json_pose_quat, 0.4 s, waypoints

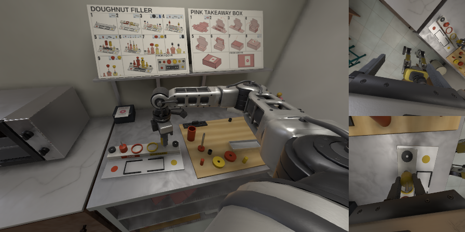R 422 -235 94, 0 0 -100, -96 28 0, 29. L 330 200 468, 0 0 -100, 0 -100 0, 110. Base. Head -38 36. Camera 109 -53 486, 64 -49 -59, -61 -79 0
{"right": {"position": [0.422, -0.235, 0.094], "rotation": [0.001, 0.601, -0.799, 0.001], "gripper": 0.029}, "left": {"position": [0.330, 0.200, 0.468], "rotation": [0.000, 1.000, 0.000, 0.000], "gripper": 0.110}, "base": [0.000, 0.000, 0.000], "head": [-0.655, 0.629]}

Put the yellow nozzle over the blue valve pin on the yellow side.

{"right": {"position": [0.422, -0.237, 0.079], "gripper": 0.000}, "head": [-0.654, 0.628]}
